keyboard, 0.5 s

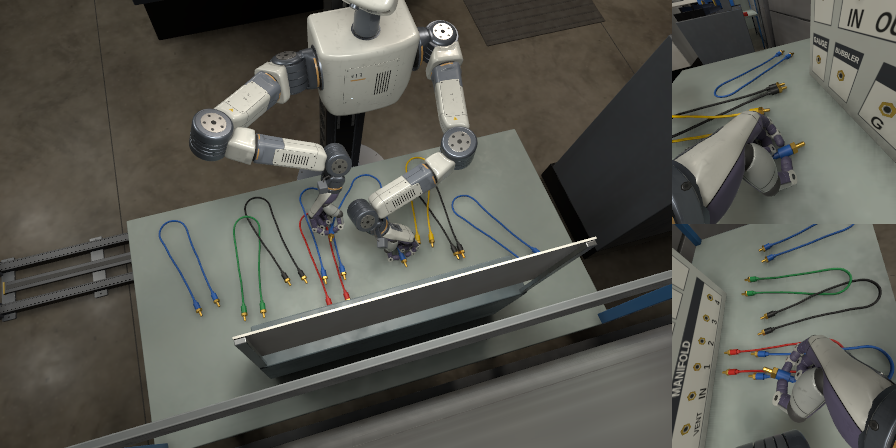R 23 1253 501, 45 63 -63, -84 55 -5, 3, tips 18 33 106, 18 57 109, 7 45 62, -10 43 56, -22 42 51. L 232 1354 466, 14 89 -43, -95 0 -30, 8, tips 18 -30 106, 18 -63 108, 6 -43 74, -10 -40 66, -22 -39 60. Base. Camera 1350, 2 92 39, 100 -2 0

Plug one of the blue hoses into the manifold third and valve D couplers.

R> x3 L> x7 thumb 0 -6 -3 index 1 7 -3 ring 0 0 -1 little 0 0 -1
